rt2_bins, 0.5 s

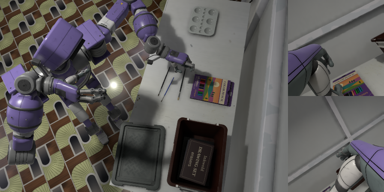R 358 68 497, 5 91 -40, 100 -1 9, 96, tips 15 -12 123, 21 106 124, 4 106 125, -13 107 122. L 406 480 149, 53 16 -83, -68 -50 -54, 30, tips 16 -16 107, 16 -78 108, 6 -44 74, -10 -40 66. Camera 834 21 1265, -38 17 -91, 60 79 -10

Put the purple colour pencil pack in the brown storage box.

0 128 128 128 128 128 128 0 128 128 128 128 128 128 128 128 128 128 128 128 131 128 114 133 131 125 176 128 128 128 128 128 128 128 128 128 128 128 128
